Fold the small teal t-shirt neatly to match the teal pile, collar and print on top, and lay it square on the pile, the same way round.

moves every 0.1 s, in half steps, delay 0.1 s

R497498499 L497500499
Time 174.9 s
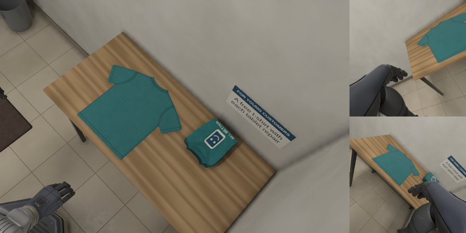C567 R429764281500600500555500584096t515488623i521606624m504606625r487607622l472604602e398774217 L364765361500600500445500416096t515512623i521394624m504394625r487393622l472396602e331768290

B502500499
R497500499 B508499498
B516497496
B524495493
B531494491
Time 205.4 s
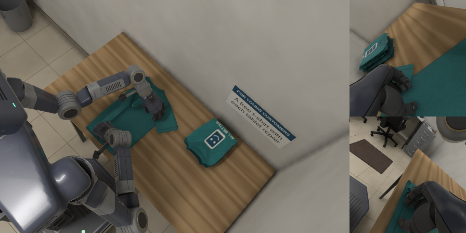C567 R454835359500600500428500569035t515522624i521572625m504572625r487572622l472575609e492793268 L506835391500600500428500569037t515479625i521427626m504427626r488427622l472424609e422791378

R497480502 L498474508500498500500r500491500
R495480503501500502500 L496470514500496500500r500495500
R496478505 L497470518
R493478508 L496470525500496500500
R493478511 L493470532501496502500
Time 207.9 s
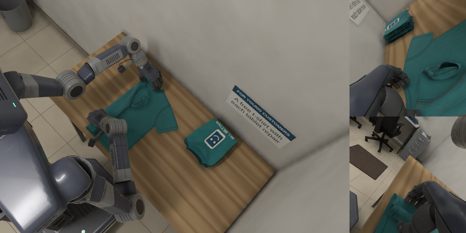C567 R447831371495600505428493569042t515518624i521575625m504576625r487576622l472578609e489797280 L502831427499600501417499555061t515492625i521415626m504415626r487414622l472413609e424781395

hold
hold
R499498498
R500498500
hold
R499500498
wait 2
R499502498 L497502499
R499506498 L498506497
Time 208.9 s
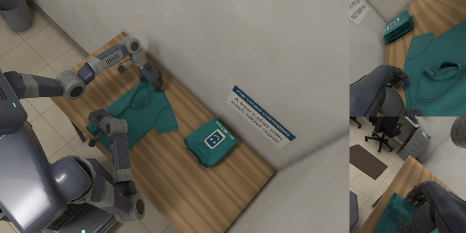C567 R448831371495600505428493569042t515518624i521575625m504576625r487576622l472578609e489797280 L502831427499600501417498555061t515492625i521415626m504415626r487414622l472413609e424781395

R497510499 L498510497
R497514499 L500512496
R499514498 L500512496
R498514497 L500512496
R498512497 L498510497
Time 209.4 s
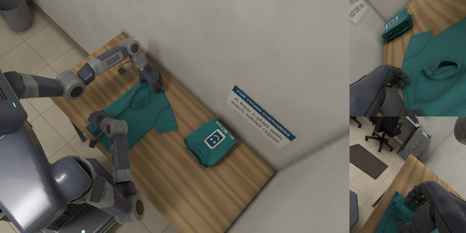C567 R447835371495600505428493569042t515518624i521575625m504576625r487576622l472578609e488798279 L502835427499600501417498555061t515492625i521415626m504415626r487414622l472413609e424781395

R499508498 L498508497
hold
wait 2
R497500499
R497502499 L497502499
R497504499 L497504499
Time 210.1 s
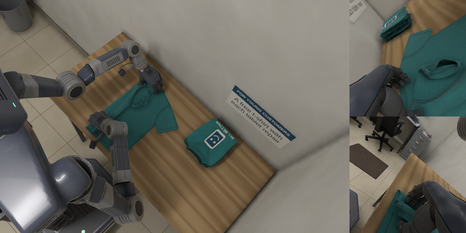C567 R447836371495600505428493569042t515518624i521575625m504576625r487576622l472578609e488798279 L502836426499600501417498555061t515492625i521415626m504415626r487414622l472413609e424781395

R499504498 L497504499
R499504498
L499502498
L499504498
Lt499499499
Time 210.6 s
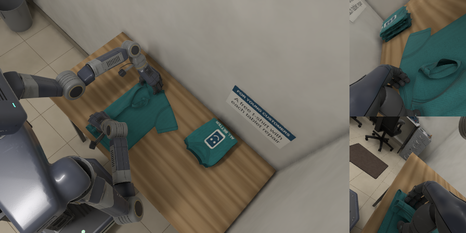C567 R447837371495600505428493569042t515518624i521575625m504576625r487576622l472578609e488798279 L502837426499600501417498555062t515492624i521415626m504415625r487414622l472413609e424781395

hold
R500504500
hold
Li500499500
L497502499
Lt500499501
hold
R497504499t500497500i500502500m500502500r500502500l500502500 L497502499t500501501i500497500m500497500r500498500
R496504500 L496504500
R495502503t500494500i500504500m500504500r500504500l500504500 L494504501t500504500i500495499m500495499r500497500l500496499
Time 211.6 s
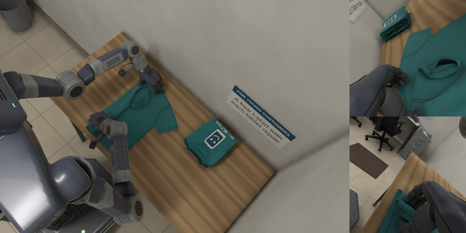C567 R447837371495600505428493569045t515517624i521576625m504577625r487577622l472579609e488798279 L502837426499600501417498555063t515492625i521413626m504413625r487413622l472413609e424781395

R495502503
R495504503t500493500i500504500m500504500r500504500l501504500 L494504501t500507500i500494500m500496500r500496500l500496499
R497504502t500494500 L492502502t500508500i500497501m500498501r500497500
R497504502t500492500i500504500m500504500r500504500l500503500 L492502502t500509500m500497501r500496500l500497499
R497504502l500502500 L494504501t500507499i500499500m500497500
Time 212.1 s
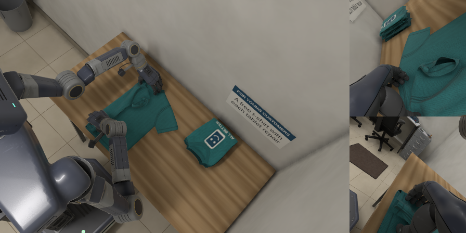C567 R446837372495600505428493569055t515511624i521581625m504582625r487582622l473585609e487798280 L501837427499600501417499555076t515499625i521407626m504408625r487409622l472408608e424781395

R497504502t500491500i500504500m500504500r500504500l500504500 L494504501t500505500i500498500m500496500r500497500l500496499
R497504502t500492500 L494504501t500501500m500496500l500498500
R497504502t500491500i500504500m500504500r500504500l500503500 L494504501i500496500m500494500r500496500l500497499
R497504502 L494504501t500499500r500497500
R497504502500500500500t500492499i500504500m500504500r500504500l500503499 L494504501t500502500i500496499m500494500r500496500l500497499
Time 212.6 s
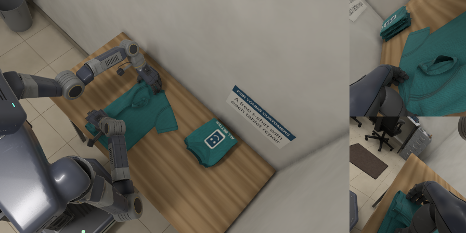C567 R445837373495600505428493569069t515503624i521587625m504587625r487588622l472590609e487799281 L500837428499600500417499555085t515502624i521403625m504403625r487404622l472403606e423782395

R497506502 L494504501t500502500i500497499m500495500
R497504502t500493499i500504500m500504500r500504500l500503499 L493504500t500503500i500495499m500494500r500497500l500497499
R497504502t500495500l500503499 Lt500502500m500495500
Rt500497500l500503499 L496502500i500498500
Rt501500500 Li500500501
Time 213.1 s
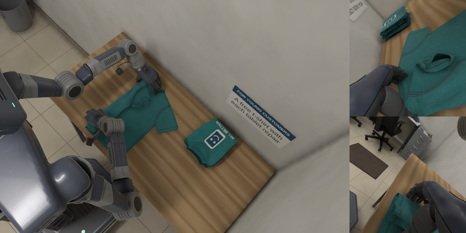C567 R444837374495600504428494569079t514497624i521591625m504592625r487592622l472593608e487799283 L499837428500600500417499555094t515506624i521397624m504397625r487400622l472400605e423782395

Rt501501500 Li500501501m500500501
Rt501502501 Li500502501
Rt501502501 Li500503501m500502501
Rt501503501
Rt501504501 Li500503500m500502500
R499498498t501504501 L496498498i500503500m500503500
R499492498t501505501 L496492498i500503500
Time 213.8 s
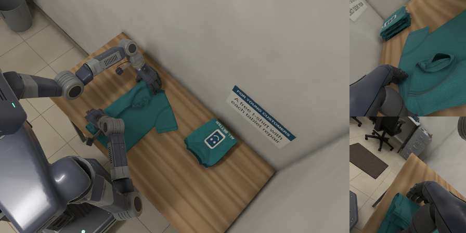C567 R445837374496600504428494569078t515499624i521591625m504592625r487592622l472594608e487799283 L499837428500600500417499555093t515506624i521399626m504398625r487400622l472400605e423782395

R498486501t500503500i500497500m500499500r501495500l500496501 L499486498m499503500
R497480499500500500500t500507500i500494500m500497500r501493500l500494502 L499478498t500498500i500503500m500502500r500501500l500499500
R498480497t500498499i500497500m500498500r500499500l500498501 L499474498t500496501i500502500m500501500r500505500l501505502
R501480497t500502499i500496500m500495500r500497500l500498500 L500476496t501485502i500507501m500503500r500506500
R502480496t500503499i500496500m500495500r500496500l500496500 L502478496t500496500i500504500m500505500r500504500l500503501
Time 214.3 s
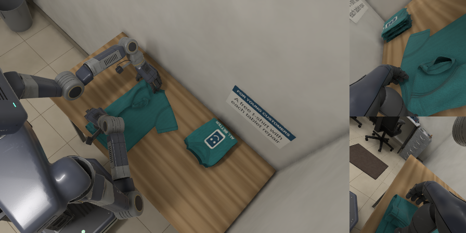C567 R445832374495600504428494569069t515503624i521587625m504589625r488588622l472589609e488798283 L499832428499600501417499555083t515501625i521404626m504401625r487404622l473406607e423782395

R503482494499500498500t500507500i500494500m500493500l500495500 L504482495499500498500t500497499i500506500m500507500r500504500l499503501
R503486494t500506500i500494500r500495500l500495500 L504486495t500500499i500500499m500501500r500504500l499500500
R503490494t500508500i500494500m500495500r500495500l500495500 L505488493t500491500i500505500m500504500r500505500l499501501
R505496493t500505500i500495500m500495500r500495500l500495500 L505494493t500498500i500504500m500505500r500504500l500503500
R505502493499500498500t500505500i500495500m500495500r500495500l500495500 L505500493t500496500m500511500r500504500l500504500
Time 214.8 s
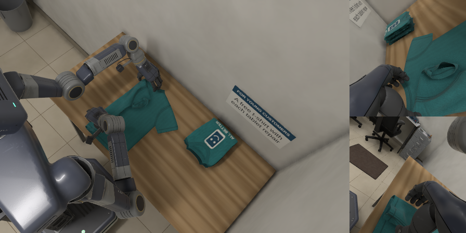C567 R446829373496600504428495569052t515513624i521579625m504581625r488580622l473581609e489798283 L501829427500600500417499555069t515493625i521411626m504407625r487410622l473410609e424782394

R506508494t500504500i500496500m500495500r500495500l500496500 L503508494i500504500m500505500r500504500l500504500
R503512494t500504500m500496500 L503512494499500498500i500504500m500505500r500504500
R501516495t500504500 L501514495t500498500i500504500m500503500r500504500
R502518496499500498500t500510499i500495500m500498500 L501516495
R501520497t500501500i500500501m500499500 L501518497t500498500
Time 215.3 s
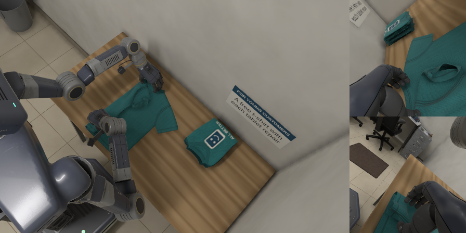C567 R448832371497600503428496569039t515520624i521573625m504575625r488575622l472577609e489798281 L502833425500600500417500555059t515491625i521417626m504417625r487416622l473415609e424782394

R499518498i500501500 L499518498t500500499i500501500
R499516498 L499516498t500490499i500506499m500504499r500506500l500506500
R499514498t500499500 L497512499499502498500t500501500i500500499m500501500r500501500l500501500
L497506499t499500500i500499500m500499500r500499500l500501500
L497502499500500500500l500496500
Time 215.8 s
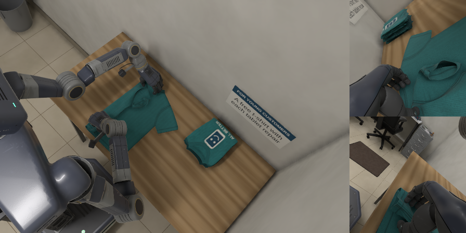C567 R448836371497600503428496569039t515520624i521574625m504574625r488575622l472577609e488798280 L503836425501600499417501556054t515488625i521419625m504419625r487419622l472417609e424781395

R497500499 Lt499502500l500498500
hold
hold
R499502498 L497502499
R499504498 L497504499
R497506499
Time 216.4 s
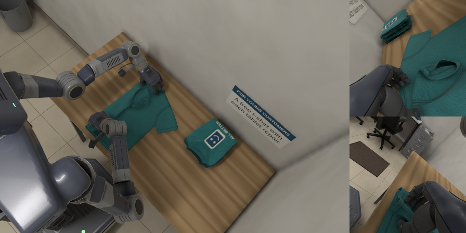C567 R448837371497600503428496569039t515520624i521574625m504574625r488575622l472577609e488798280 L503837425500600499417500556056t515489625i521418625m504418625r487417622l472415609e424781395

R497506499 L497504499
R499506498 L497506499
Rt500500501
Ri501500501 L497506499
hold
Rm501501501
R500506500
Rt500499500
Ri500501500
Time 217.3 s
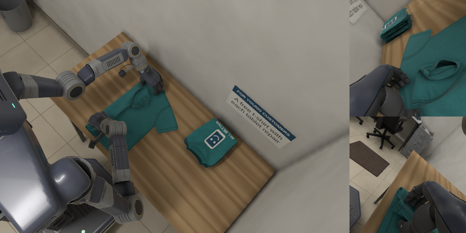C567 R448837371497600503428496569039t515520625i521574626m504574625r488575622l472577609e488798280 L503837425500600500417500556056t515489624i521418625m504418625r487417622l472415609e424781395

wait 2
Rm499501500
hold
L497506499501500502500
R499504498
Ri500501500 Lt499500499
R498506501t500496499i499503499m500503500r500502500l500502500 L496506500500500500500t499503499i500497500m500498500r500498500l500498500
R497504502i499504499 L494506501
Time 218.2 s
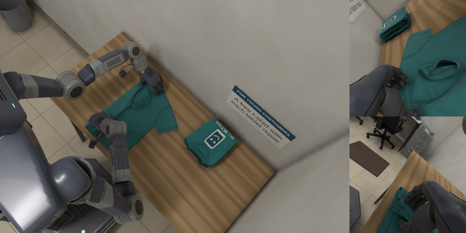C567 R448837371497600503428496569040t515519624i521574625m504575625r488575622l472577609e488798280 L503837425498600501417498555057t515489624i521417625m504417625r487417622l472415609e425781395

R495504503t500493500i500506500m500506501r500504500l500504500 L494506501t499505500i500495500m500496500r500496500l501499500
R495504503i500505500 L492506502t499505501i500495500m500496500l501499500
R495504503t500492501i500507500m500508501r500504500l500504500 L492506502t500508501i500493500m500494500r500496500l500496500
R495506503t500492500i500506500m500507500 L492506502t500508500m500494500
R495506503t500491500i501507500m501509500r500504500l500504500 L490506503t500510499i500493499m500493500r500496500l500496499
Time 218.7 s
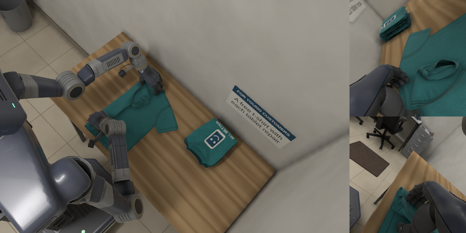C567 R447837372497600503428496569051t515514624i520581625m504580625r488580622l472582609e487798281 L502837426499600501417498556065t515492624i521411626m504412625r487412622l473411609e424781395

R495506503t500491500m501507500 L490508503t500510499
R495506503t501490500i501505500m501508500r500504500l501503500 L492508502t500511499i500494499m500493500r500496500l500497499
R495506503t501491500i500500501m500506500l500503500 L492506502t500508500i500496500
R497506502t501490500i500500501m500506500r500504500l500504500 L492506502i500496500m499494501r500497500l500497499
R497506502m499501500r500503500 L494506501t501498501m499495501
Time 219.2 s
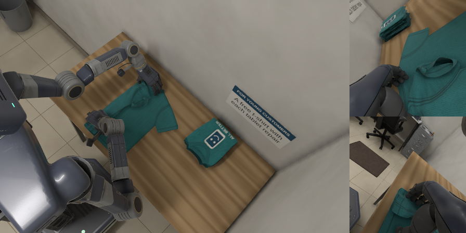C567 R445837373498600503428496569067t514506624i521588625m505590625r488585622l472587609e487799282 L500837427499600501417499556086t514505624i521404625m504405624r487407622l472406608e423782395

R497506502501500502500t501491500i500502500r500505500 L493508500t501498501i500497500m499494501r500496500l500496498
R497506502m500498500r500503500l500502499 L494508501
R498506501t501496500m500500501r500501500l500501500 Ll500498499
Rt501511501i499497500m500498500r500496500l500497500 Lt500499500i500501501
Rt502526500i499489500m500495500 Li500502501l499498499
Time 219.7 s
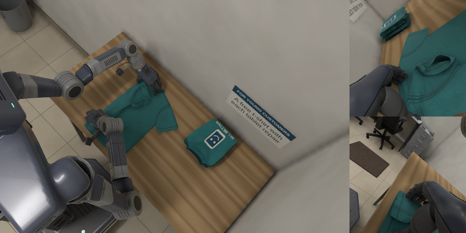C567 R444837374498600503428496569076t514499624i521589626m504591626r488589622l472589609e487799283 L500837428500600500417500556088t515503625i521400625m504401625r487403622l473405607e423782395

Rt503541496i499482499m500491499 L496508498t500495501i500506501m500502501r500505500l500502501
Rt503540494i500483499m500491499r500498500 Lt500489501i500508501m500504500
Rt502527493i500486497m500488498r500491500l500493500 Lt500484501i500510501m500505500
Rt500507498i500490498m500487499r500484500l500485500 Lt500488501
Rt499494502i500495499r500484500l500485500 Lt500494500i500505500m500504501r500503500l500502501
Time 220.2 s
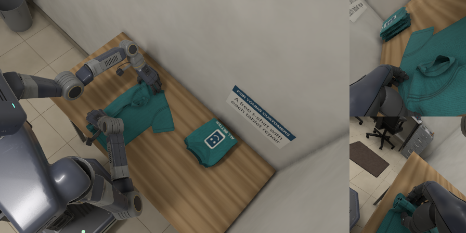C567 R445838374497600503428496569017t517541619i520568624m504577624r488580622l472582609e487799283 L500837427500600500417500556073t515493625i521407626m504404625r487408622l473407608e423782395

Rt499491504i500499501m500495501r500489500l500489500 Lt500500499r500504500l500503501
Rt500492503m500497501r500493500l500493500 Lt500503500i500502500
Rt500493502 Lt500503499i500503500m500503500r500503500l500503501
R500502500r500496499l500497500 Lr500503500
Rm500499500l500497500 Ll500502500
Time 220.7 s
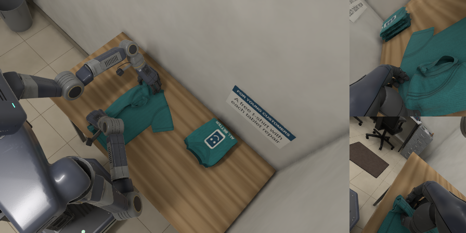C567 R445838374497600503428495569018t516533622i520565624m504569625r488565622l472567609e486799283 L500837427500600500417500556070t515493625i521409626m504407625r487412622l473411609e423782395

Rt500495501 Lm500503501r500502500l500502500
Li500503500r500502500l500502500
R500502500t499495502i501501501r500499500 L494506501t500501500
R500498500 L494502501
R500492500 L496496500
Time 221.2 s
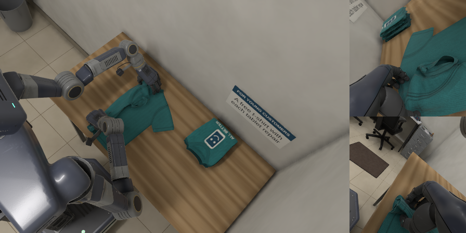C567 R445837374497600503428496569021t515530623i521566625m504568625r488563621l472564609e487799283 L500837427500600500417500556070t515494624i521410625m504408625r487415622l473414609e423782395

R500484500i500499500r500498500 L495488499m500502500
R499478498m500499501l500499500 L496478498r500501500l500501500
R498472497 L499470498m500501500
R496468498t500501500m500499500r500499500 L499468498t500504500i500496500m500498500r500492500l500494499
R497468499i500499500m500499500r500499500l501499500 L499466498t500509500i500492500m500493500r500487500l500491498
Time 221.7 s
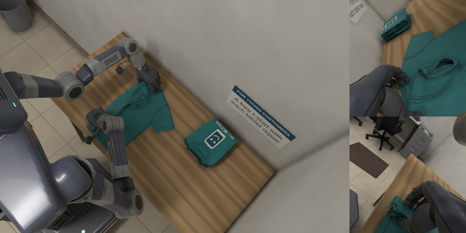C567 R445832374497600503428496569024t515527624i521565625m504567626r488561621l472563609e488798284 L499832428499600501417498556069t515494624i521411625m504410625r487416622l473414609e423782395

R500470500t500493500i500508500m500506500r500510500l500513500 L497468499t500508500l500492498
R499472498t500484500i500517500m500515500r500517500l500520500 L497472499l500494498
R497476499t500478500i500523500m500517500r500524501l499523500 L499474498
R497482499t500483500m500516500l501514500 L499480498
R499486498m500510500r500513500 L497484499
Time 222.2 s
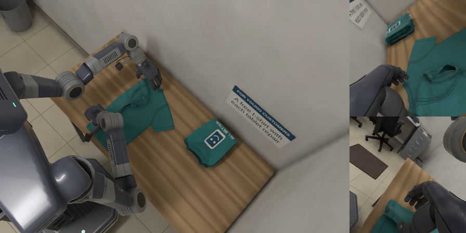C567 R445824374497600503428496569057t515511625i521584626m504582625r488581622l471585610e490797287 L499825428499600501417498556085t515503624i521404626m504403625r487403622l473403606e424782395

R499492498l501504499
hold
R497500499
L499498498
hold
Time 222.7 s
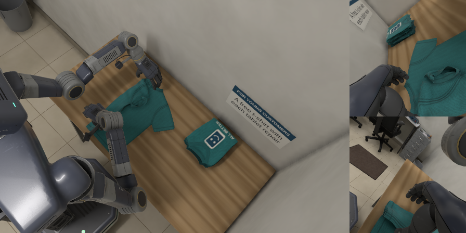C567 R445823374497600503428496569069t515504625i521589625m504589625r488590622l472591609e490797287 L499823428499600501417498556085t515503624i521404626m504403625r487403622l472403606e424781395

hold
R500498496501500502500t500508500i500491500m500492500r500492500l500492501 L494498494t500492500i500508500m500508500r500507500l500504502
R502496492504500502500t500511500i500488500m500488500r500489500l500488501 L491498489499502498500t500488500i500512500m500512500r500511500l500507503
R506496490505500504500t500511500i500488500m500488500r500488500l500488500 L491496484t500489500i500511500m500512500r500511500l500508503
R506496487506500506500t500510500i500488500m500488500r500488500l500491499 L490496483499502498500t500489500i500511500m500512500r500511500l500511502
R505496485506500506500t500509500i500488500m500488500r500488500l500490500 L489496481499504498500t500489500i500510500m500510500r500511500l500513501
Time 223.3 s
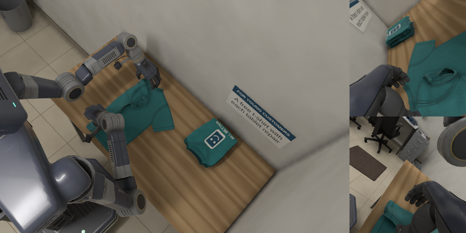C567 R446822372494600506428492569047t515515625i521577625m504577626r488578622l473578609e489798282 L498823425500600500417499556062t515492624i521415626m504415625r487414622l472410609e422784393

R505494485507500508500t500510500i500495500m500494500r500494500l500495500 L488496479498504497500i500505500m500505500r500505500
R507496484508500509500t500505500i500495500m500495500r500495500l500495500 L485498478498504497500t500498500i500504500m500504500r500504499l500503499
R509498483508500509500t501509498i500494499m500496499 L484498477498504497500t500502500i500501500m500501500l500501500
R509500483509500508500t500503500i500498500m500498500 L486500476496504498500t500494499i500506499m500503499r500502500
R509500483510500510500t501511498i500495499m500497499 L487500477496504498500t500498500i500501500m500501500l500501500
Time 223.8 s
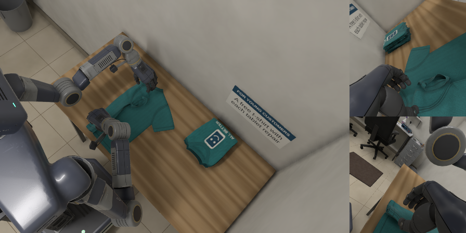C567 R448821368485598514429480568022t515528624i521564625m504566625r488567622l472569609e486797272 L495823419503600498420503560044t515484624i521425625m504424625r487423621l472421609e419789389

R507502484510500510500t502519494i499491497m500495498 L487502477498506497500t501492499i500504500m500502500
R505506485510500510500t500498500i500502500m500501500 L485504478498506497500t500501500i500498500m500499500
R504508486511500512500i500505501m500502501 L486506480495506496500m500499500
R503510489511500512500 L487506482495506496500
R501512490511500512500 L490508483498504497500
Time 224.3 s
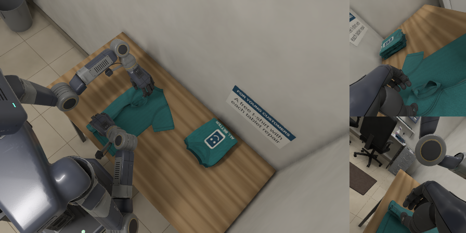C567 R449823365476594524432466565020t516530623i521565625m504566625r488567622l472569609e483795262 L492824414506600495423508564041t515481624i521425625m504424625r487424622l472422609e416792386

R500512493510500513500 L491510484498504497500
R499514494510500513500 L490512487495506496500
R496516498511500512500 L491514489495506496500
R495516499510500510500 L492516491498504497500
R494516501510500510500e491502496 L493516492498504497500
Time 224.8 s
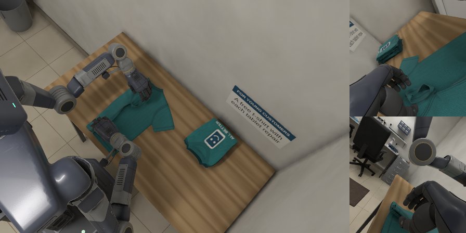C567 R449826364465588533437452561024t515527624i521566625m504566625r488567622l472569609e478795257 L490827410509599492427512567042t515481624i521425625m504424625r487424622l472422609e414795384

R493516504510500510500e497500499 L496514493498504497500
R493516504509500508500e499502503 L497516495498504497500
R491514505507500508500e498504504 L495516496498504497500
R490514506507500508500e499504505 L496514498498504497500
R490512506508500507500e500504507 L496512498
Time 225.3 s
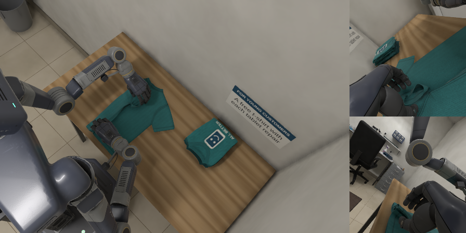C567 R447830366458581541442441556024t515527624i521566625m504566625r488567622l472569609e477796258 L490832408512599490430516569042t515481624i521425625m504424625r487424622l472422609e412795384

R491512505506500506500e500504507 L497512499499502498500
R491510505505500504500e497504506 L499510498499502498500
R493506504504500502500 L499506498499502498500
R496504500501500502500
L498500501
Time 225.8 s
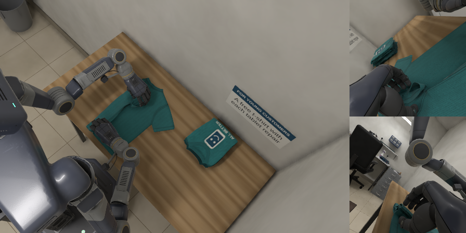C567 R446833367454577545445436553024t515527624i521566625m504566625r488567622l472569609e477796259 L490835408513598488431517571042t515481624i521425625m504424625r487424622l472422609e412795384

hold
hold
hold
L499498498502500503500t500498500i500502500m500503500r500502500l500502500
R498500501 L499500498507500508500t501488498i500506499r500506500l500505500
L501500497509500508500t502473493i499513497m500507498
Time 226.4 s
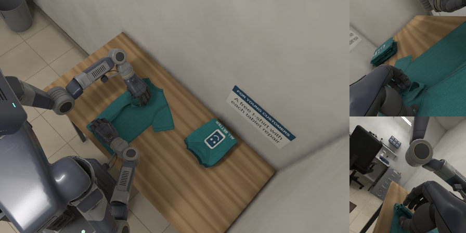C567 R445833367454577544445436553024t515527624i521566625m504566625r488567622l472569609e476796259 L490835408511599489431515571040t515481624i521426625m504426625r487425622l472423609e413795384

R497500499 L501500497509500508500t504462486i499520495m500510497r500505500l500505500
R497500499 L501500497508500509500t503469487i499518495m500511497r500504500l500505500
L501498497507500508500t502483493i500512497m500509498r500506500l500506500
L499498498505500504500t501494499i500510498m500505500r500506500l500506500
R497500499 Lt500500502i500508499m500502501r500506500l500506500
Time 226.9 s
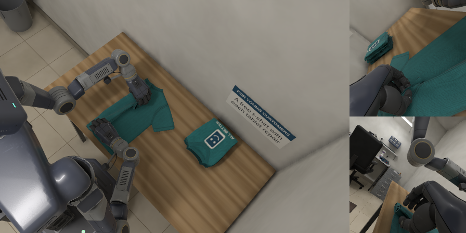C567 R445833368454577544445436553024t515527624i521566625m504566625r488567622l472569609e476797259 L490835408503600497430504572000t517451617i520437623m504438622r487434622l472432609e414794384

Lt499505503i500506499m500501501r500505500l500505500
Rt500502500i500498500m500498500r500498500l500498500 Lt499506503i500505499m500501501r500504500l500504500
Rt500507499i500497499m500498499 Lt499508503i500502500m500499501r500501500l500501500
Rt500502500i500498500m500499500l500498500 Lt499512504i500496501m500497501r500497500l500496500
Rt501508498i500496499m500497499 Lt499514504i500493502m500495501r500494500l501494500
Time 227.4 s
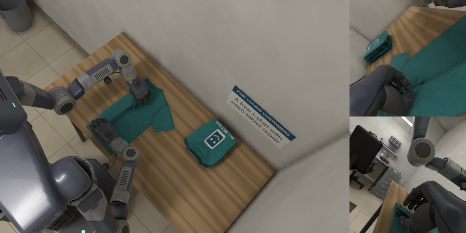C567 R445833368454577544445436553017t515532624i521564625m504564625r488565622l472567609e476797259 L490835408503600497430504572007t516461622i521440624m504438624r487439622l472437609e414794384

Rt500498501i500501501m500500501 Lt499512503l501494500
Rt500505499i500498500m500498500
Rt499496501i500502500m500501500 Ll500499500
Ri500501500
Rt500497501i500501500m500499500r500496500l500496500 Lt500498500i500502500m500502500r500502500l500502500
